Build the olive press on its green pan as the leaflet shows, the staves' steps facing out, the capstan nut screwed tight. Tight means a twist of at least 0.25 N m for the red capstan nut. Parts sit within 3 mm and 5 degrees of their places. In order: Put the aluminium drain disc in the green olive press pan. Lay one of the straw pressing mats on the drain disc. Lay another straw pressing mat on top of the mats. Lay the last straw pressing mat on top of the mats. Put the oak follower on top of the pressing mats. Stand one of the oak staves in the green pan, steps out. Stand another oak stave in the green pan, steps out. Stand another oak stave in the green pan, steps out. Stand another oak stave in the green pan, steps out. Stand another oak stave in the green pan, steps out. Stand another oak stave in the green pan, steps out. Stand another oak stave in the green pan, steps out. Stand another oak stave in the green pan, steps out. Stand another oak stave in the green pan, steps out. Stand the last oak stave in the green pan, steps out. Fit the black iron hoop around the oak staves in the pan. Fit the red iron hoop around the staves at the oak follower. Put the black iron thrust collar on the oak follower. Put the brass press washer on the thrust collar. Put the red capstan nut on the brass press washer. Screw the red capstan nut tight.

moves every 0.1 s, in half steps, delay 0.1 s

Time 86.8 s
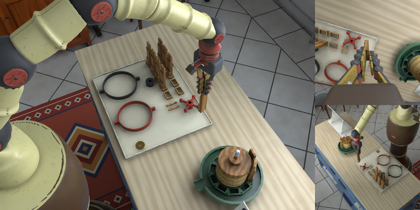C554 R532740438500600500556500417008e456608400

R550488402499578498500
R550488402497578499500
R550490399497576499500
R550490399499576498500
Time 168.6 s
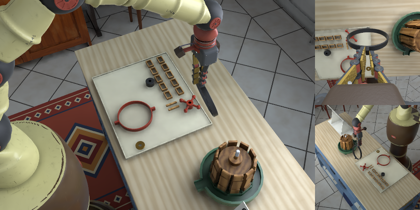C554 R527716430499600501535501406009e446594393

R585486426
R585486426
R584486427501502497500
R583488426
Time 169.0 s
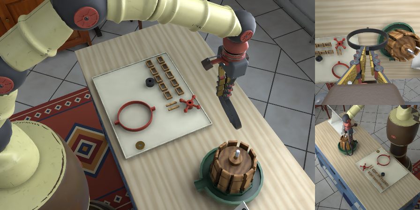C554 R546714414499600501535501406009e456601386

R583486426498502497500
R582486424498502497500
R574486424
R563486425501502497500
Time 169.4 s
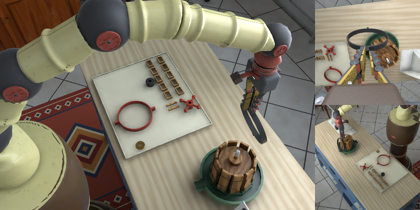C554 R564712398499600500533501406009e467610380

R539488433
R517490446
R492490462
R478490478
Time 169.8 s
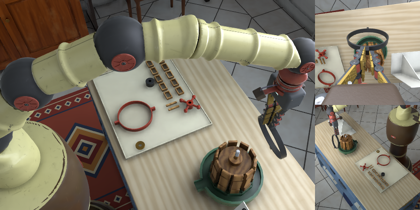C554 R572711385499600501533501406009e469612374

R482494491
R492496498
hold
hold
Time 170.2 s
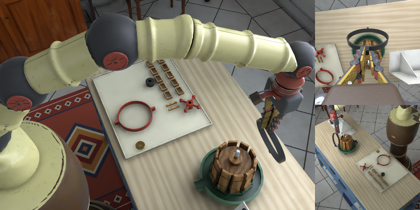C554 R569710383499600500533501406009e468611374

R479496494
R458496487
R432498478502500499500
R418500475
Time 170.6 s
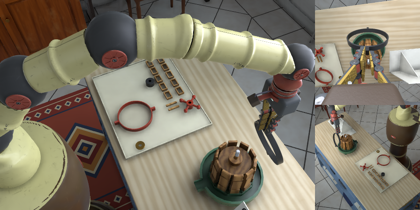C554 R565711381500600500533501406009e463604372

R413512474
R416522474
R420536474
R423542474
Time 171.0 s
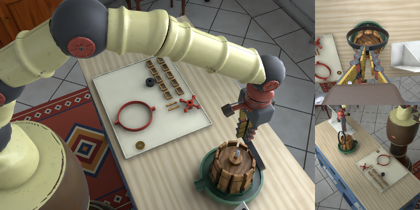C554 R548715376501600501533501406009e453595369

R428550478
R435552481
R447552485
R458550487
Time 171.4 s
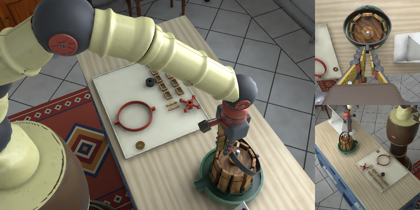C554 R534726371500600501533501406009e449594367

R467548491
R470546491
R477540494
R479538494
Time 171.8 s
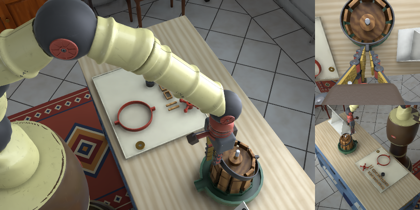C554 R528737370500600501533501406009e450596367

R482536495
R481552496
R484564498
R493564500
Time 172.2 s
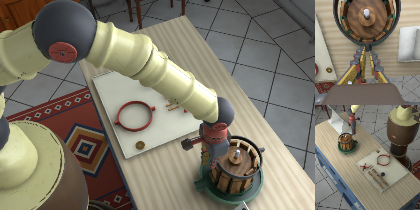C554 R525742368501600501533501406009e453599366

R501550502
R502534503
R495550503
R495558503
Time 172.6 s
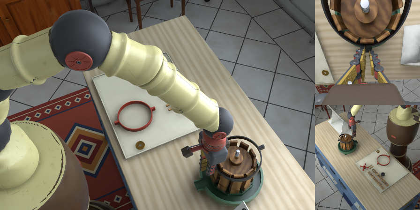C554 R525751368500600501533501406009e456604366

R499560503
R502570503496502508515
R508562504
R512536507
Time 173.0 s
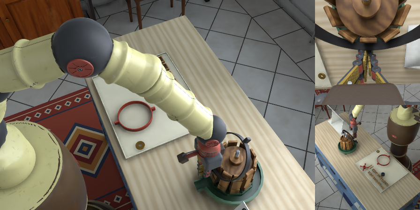C554 R523761368500600502533502406000e461610366

R514504507
hold
hold
hold
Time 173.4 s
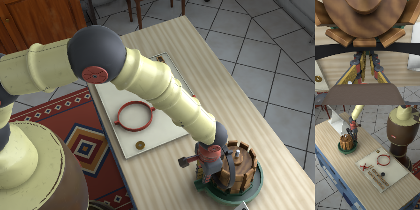C554 R523764368499600501533501406022e461611366

hold
hold
R514496507
R514500507
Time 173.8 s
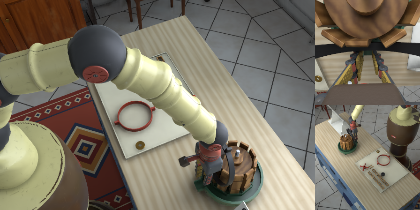C554 R523764368499600501533501406024e461611367

R514502507
R514504507
R514502507501500494500
R516498506502502489500
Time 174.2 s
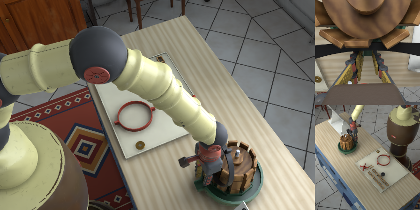C554 R523766368499600501534502406024e462612366

R516494506503502486500
R517490508504502485500
R517488508504500485500
R517486508504502485500
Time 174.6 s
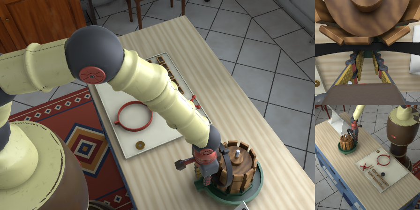C554 R524766368509599505534502406024e459610365

R516486506504502485500
R516490506504502488500
R509494503502500492500
R503494501501500494500
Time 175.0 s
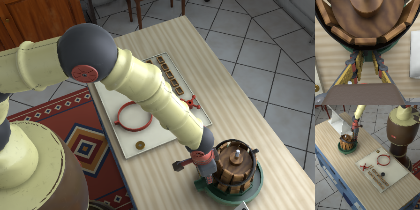C554 R525765369516598507533501406024e457608364

hold
hold
hold
hold
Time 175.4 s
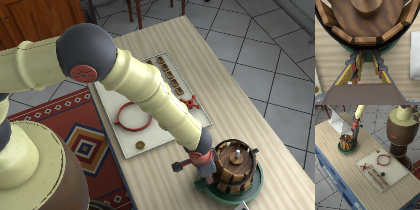C554 R525765369517598507533501406024e457608364

R501494502501502497476
hold
hold
R501494502500500500500
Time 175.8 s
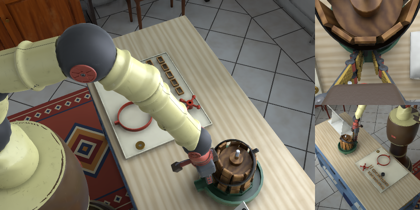C554 R525765369518598508533501406024e456608364

hold
hold
hold
hold
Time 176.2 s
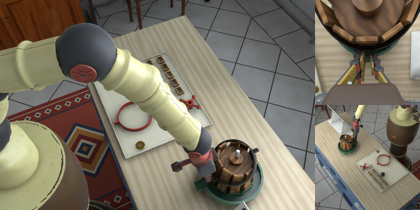C554 R525765369517598508533502406010e456608364

hold
hold
hold
hold
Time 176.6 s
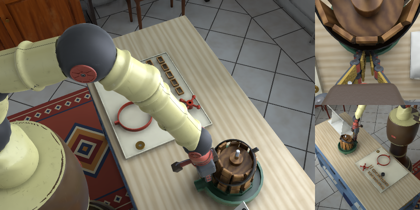C554 R525765369517598508533502406009e456608364

R500490500
R500486500
R498480501
R496478501
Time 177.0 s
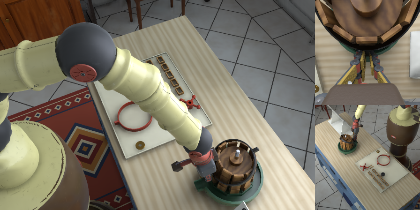C554 R525763369517598507533501406009e456607364

R496478501
R496482501
R497484499
R497484499
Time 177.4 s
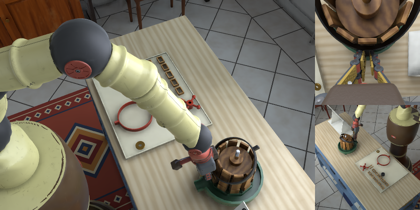C554 R525760368517598507533501406009e454605364

R498484501501500497500
R498484501
hold
R497494499501500497500
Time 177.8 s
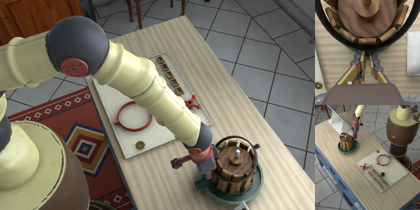C554 R525758368517598507533501406009e453603364

hold
hold
hold
R497494502
R497492502
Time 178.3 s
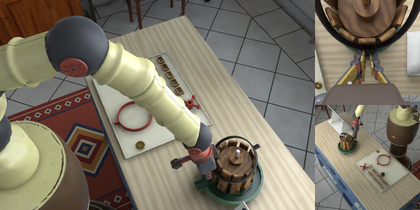C554 R525758368518598508533501406009e453603364

R497492502
hold
hold
hold
R496494501498498501500
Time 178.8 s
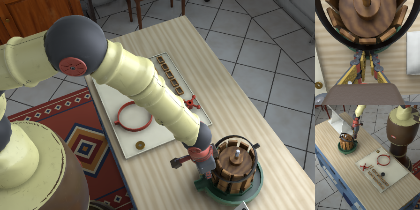C554 R525758368518598508533501406009e453603364

R496492501497496507500
R496490501496496512500
R498490501494498516500
R498488501493500519500
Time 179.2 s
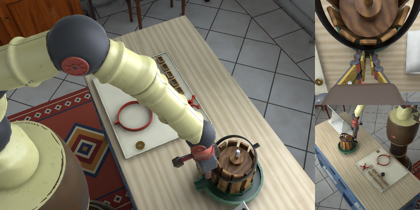C554 R525757368509600505535502406009e455604365

R496488501491500523500
R496488501491500523500
R498488501490500521500
R498488501492500520500
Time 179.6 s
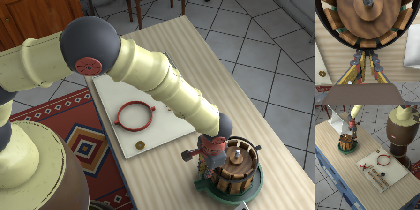C554 R525756368493600499535502406009e460608368

R498488501493500519500
R498492501494500516500
R497494502494500513500
R497498502498500511500
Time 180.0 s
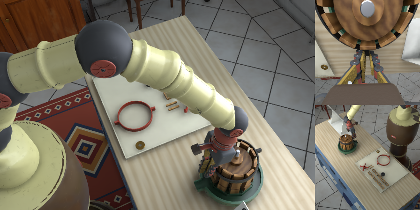C554 R525754368480598493534500406008e464612370

hold
hold
R493500500502500503500
hold
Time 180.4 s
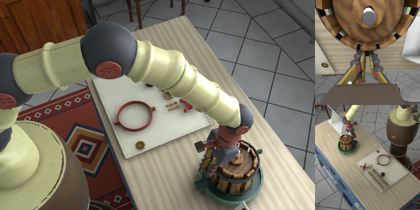C554 R525754369477597492534500406009e465613370

R496500501
hold
R496498498
R496494498
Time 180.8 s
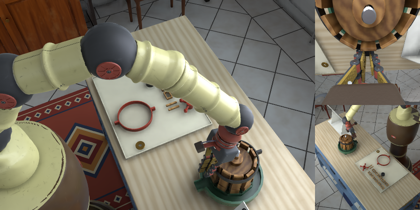C554 R525754369477597492534501406009e465613370

R496496498
R497502499
R496508501
R494512502504500499500
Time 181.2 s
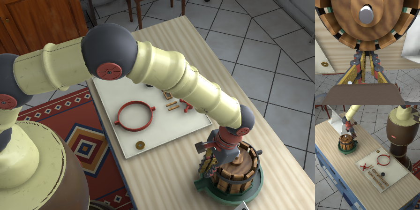C554 R525754368477597492534501406009e465613370

R494514502505500497500
R496514501
R496508501502502499500
hold
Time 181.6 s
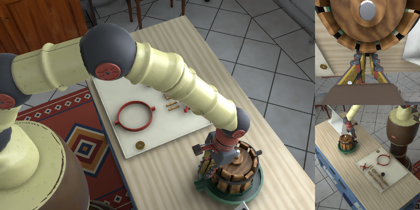C554 R525757368480598493534501406009e465613369

hold
hold
R497494502501500504500
R498488501499500506500
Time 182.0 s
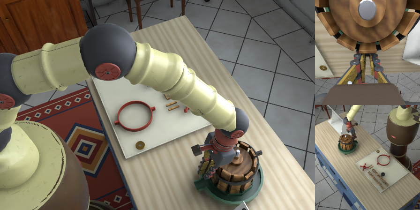C554 R525756368479598493533500406009e465613370

R501486502498500504500
R500486500498500501500
R498486501497500499500
hold
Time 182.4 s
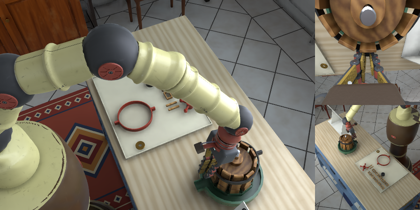C554 R525755368477597491534499406009e466613370

R498492501
hold
hold
hold
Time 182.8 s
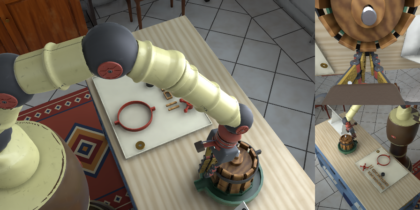C554 R525754368477597491534499406009e466613370

hold
R497496499
hold
hold
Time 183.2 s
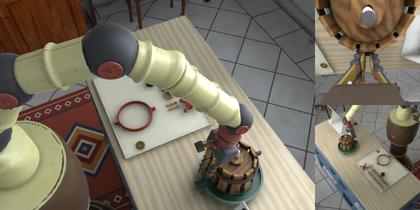C554 R525754368477597491534499406009e466613370

hold
R497502499
R496510501502500496500
R496518501504500495500
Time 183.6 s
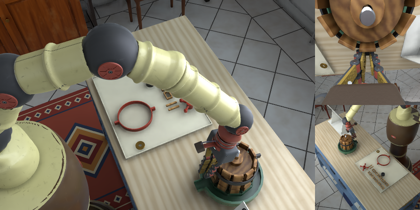C554 R525756368477597491534499406009e466614370

R496522501504500492500
R496526501504500492500
R497528499503500491500
R497526499503500491500
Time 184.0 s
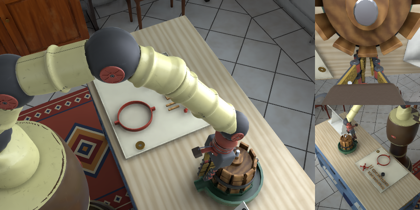C554 R525762368482598494534500406009e466615369

R494524499501500497515
R496520501
R496518501
R498508501500500500500
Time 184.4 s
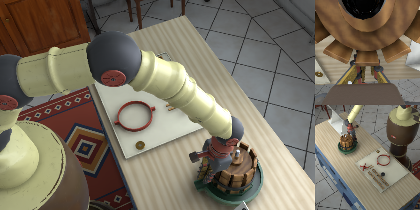C554 R525766368483598494533500406009e467618369

hold
hold
hold
hold
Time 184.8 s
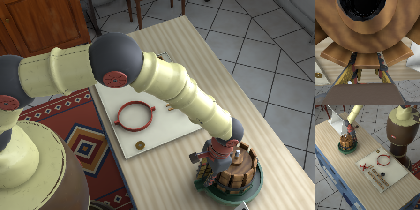C554 R525767368483598494534500406024e468618369

hold
R496480501
R496460501
R494446506
R488448518500500500516
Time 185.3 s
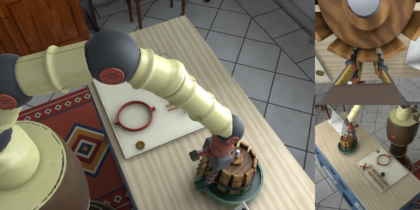C554 R524759369484599494534500406024e465614369

R477462544502500499500
R466480571501498497500
R453496589501498497500
R449504597502498496500
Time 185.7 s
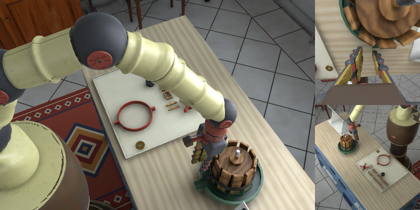C554 R518756381486599494534500406032e459608376

R447510598504498495500
R450512598503498493500
R447516598502498496500
R448516599502498496500
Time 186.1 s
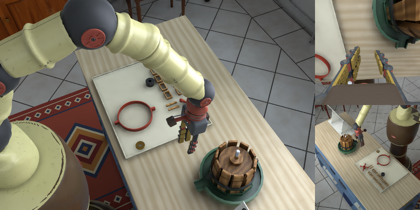C554 R507759404490599495536499407040e454606387

R450516598504498495500
R449518597504498495500
R449518597504498495500
R450516598504498495500
